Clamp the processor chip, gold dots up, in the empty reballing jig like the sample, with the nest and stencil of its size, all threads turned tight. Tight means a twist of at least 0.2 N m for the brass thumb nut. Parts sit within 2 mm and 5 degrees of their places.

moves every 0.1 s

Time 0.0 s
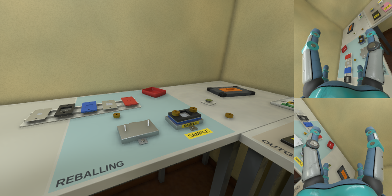C520 R560451323440524576577493563126t500427623i572500623m500572623r428500623e632497280 L452475288573518566565511425126t500573623i573500623m500427623r427500623e385527230 E479520

R500499499 L500499499
B505500495
B516500482
R500499502 B530499463
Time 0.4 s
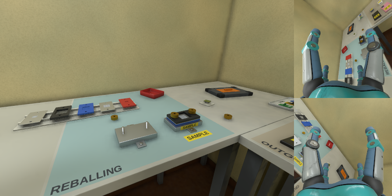C520 R565449328438524575576493565126t500427623i572500623m500572623r428500623e637496287 L457473291572518567566512426126t500573623i573500623m500427623r427500623e391525233 E479520

L500500505 B543498447
R501500502 L501499503 B552498437
B555497433
B553496437
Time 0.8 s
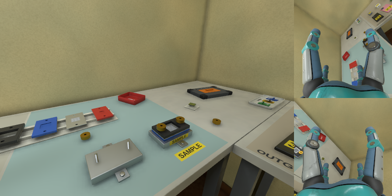C521 R565448326441524577579493562126t500427623i572500623m500572623r428500623e635495283 L456472294575518564563511423126t500573623i573500623m500427623r427500623e388524231 E479520

L501499500 B545495450
B533493472
R500498498 B518492498
L500498496
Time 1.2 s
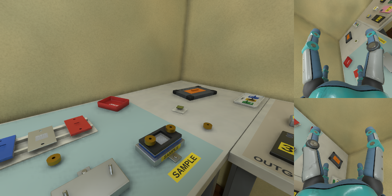C521 R563451330438525574576494565126t500427623i572500623m500572623r428500623e637497285 L456474292572518567566511426126t500573623i573500623m500427623r427500623e391526233 E479520

hold
hold
hold
hold
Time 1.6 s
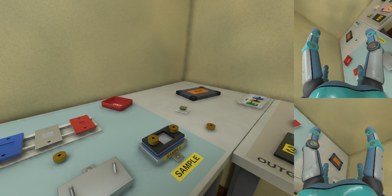C520 R563450326438524575576493565126t500427623i572500623m500572623r428500623e635497284 L455474290572518567566511426126t500573623i573500623m500427623r427500623e389527230 E479520

hold
hold
hold
hold
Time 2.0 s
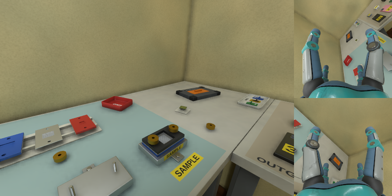C520 R562448325439524575576493564126t500427623i572500623m500572623r428500623e635495282 L455472288572518567566511425126t500573623i573500623m500427623r427500623e389525229 E479520

B500500500 E503502
E519511
E542524
E558533
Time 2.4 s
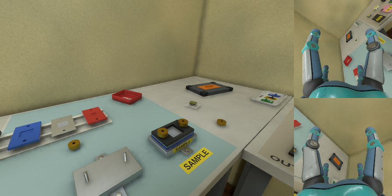C522 R569447320444524579581493559126t500427623i572500623m500572623r428500623e638494273 L459471291577518561560511421126t500573623i573500623m500427623r427500623e389524237 E485524

E554531
hold
hold
hold
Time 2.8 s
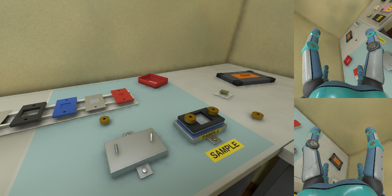C530 R583444309458524587589493545126t500427623i572500623m500572623r428500623e644491251 L470468298586518548547511412126t500573623i573500623m500427623r427500623e392521256 E494529

hold
hold
hold
hold
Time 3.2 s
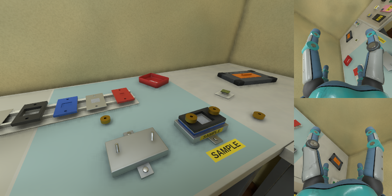C530 R584444308458524588589493545126t500427623i572500623m500572623r428500623e644491250 L471468298586518548546511412126t500573623i573500623m500427623r427500623e392521256 E494529

Li501500500r499500500
Li507500497r493500497
Li513500493r487500493
Li519500488r481500488
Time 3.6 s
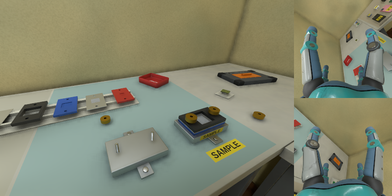C530 R584444308458524588589493545126t500427623i572500623m500572623r428500623e644491250 L471468298586518548546511412126t500573623i581500619m500427623r419500619e392521256 E494529

hold
Li511500492r489500492
Li506500495r494500495
hold
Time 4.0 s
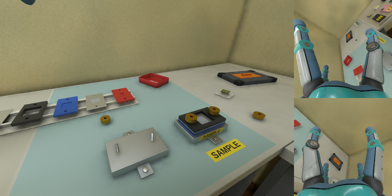C530 R584444308458524588589493545126t500427623i572500623m500572623r428500623e644491250 L471468298586518548546511412126t500573623i595500609m500427623r405500609e392521256 E494529

hold
L495508504494499497500t500493500m500508500
L489517509487497493500t500488500m500512500
L487521512484497492500t500489500m500511500
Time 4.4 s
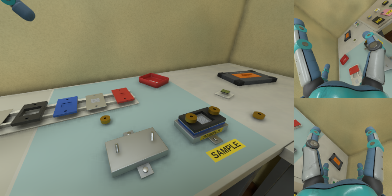C530 R584444308458524588589493545126t500427623i572500623m500572623r428500623e644491250 L467473301586518548549497413113t500563624i596500609m500437624r404500609e392524253 E494529

L487521513484497493500t500491499m500511499
L488519511483496498500t500494500m500511500
L489516509482496503500t500495500m500511500
L491514509482496506500t500495500m500512500
